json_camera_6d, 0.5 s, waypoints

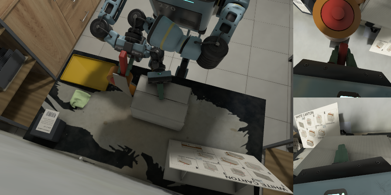R 69 -2 882, 8 99 -15, -100 8 -1, 0. L -93 -105 758, -29 95 13, 95 30 -10, 22. Base. Camera 1727, -2 -40 -92
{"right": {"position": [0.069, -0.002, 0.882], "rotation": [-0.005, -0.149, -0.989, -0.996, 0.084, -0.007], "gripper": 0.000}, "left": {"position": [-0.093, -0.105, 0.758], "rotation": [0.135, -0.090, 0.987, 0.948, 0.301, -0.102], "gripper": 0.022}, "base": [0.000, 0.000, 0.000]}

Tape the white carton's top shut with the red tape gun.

{"right": {"position": [0.066, 0.004, 0.891], "rotation": [-0.002, -0.121, -0.993, -0.997, 0.071, -0.006], "gripper": 0.000}, "left": {"position": [-0.082, -0.114, 0.723], "rotation": [0.150, -0.089, 0.985, 0.955, 0.272, -0.121], "gripper": 0.000}, "base": [0.001, 0.000, 0.001]}
